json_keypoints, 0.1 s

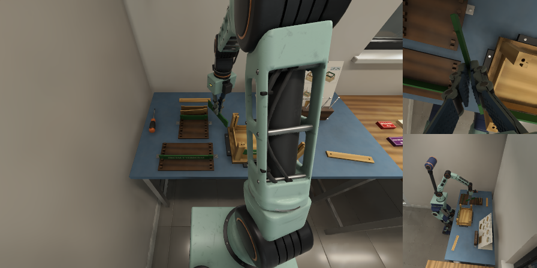R 515 59 193, 1 0 -100, 49 -87 0, 5. Base. Head 0 53. Camera -5 135 688, 61 0 -79, 0 -100 0
{"arm": {"points": [513.2, 58.5, 312.9, 508.5, 69.6, 192.9, 520.7, 48.0, 193.0]}, "base": [0.0, 0.0, 0.000], "head": [0.000, 0.918]}

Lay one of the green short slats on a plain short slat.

{"arm": {"points": [487.2, 15.8, 315.9, 485.5, 25.6, 195.9, 489.7, 6.0, 195.9]}, "base": [-0.1, -0.1, 0.000], "head": [0.002, 0.918]}
